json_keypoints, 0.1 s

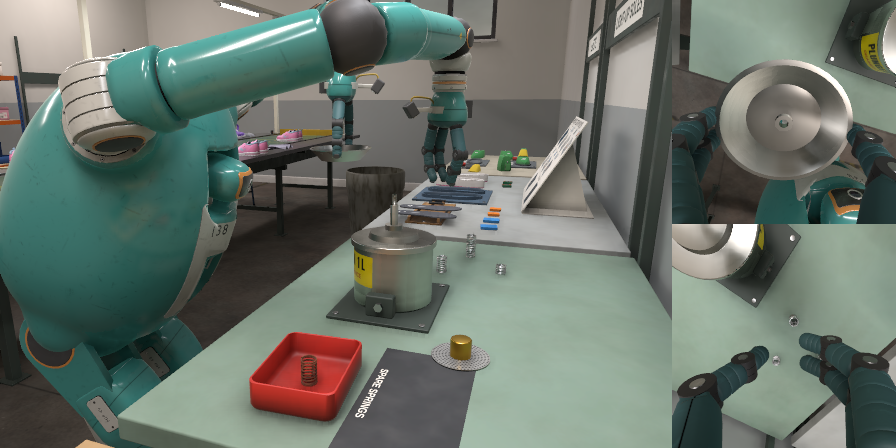R 539 63 195, 0 -1 -100, -41 91 0, 28, tips 0 -23 146, 12 22 147, -12 22 146. L 341 136 239, -2 0 -100, 0 -100 0, 114, tips 0 66 146, 12 -65 147, -12 -65 147. Base. Camera 441 -880 333, -10 97 -24, 99 11 -1
{"right": {"points": [539.2, 64.0, 314.5, 548.3, 41.4, 194.7, 528.9, 85.0, 194.5], "thumb": [0.0, -22.8, 145.9], "index": [11.5, 21.9, 146.8], "middle": [-11.5, 22.2, 146.4]}, "left": {"points": [342.6, 135.5, 358.6, 340.6, 68.7, 238.6, 340.5, 202.6, 238.7], "thumb": [0.0, 66.2, 146.4], "index": [11.5, -64.7, 147.0], "middle": [-11.5, -64.9, 147.5]}, "base": [0.0, 0.0, 0.000]}

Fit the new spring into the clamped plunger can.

{"right": {"points": [543.0, 70.0, 264.5, 552.7, 47.9, 144.6, 533.4, 91.6, 144.5], "thumb": [0.0, -22.9, 145.9], "index": [11.5, 21.7, 146.8]}, "left": {"points": [342.5, 135.2, 359.4, 340.7, 75.7, 239.4, 340.5, 194.8, 239.4], "thumb": [0.0, 53.5, 148.6], "index": [11.5, -55.7, 148.7], "middle": [-11.5, -54.9, 149.4]}}
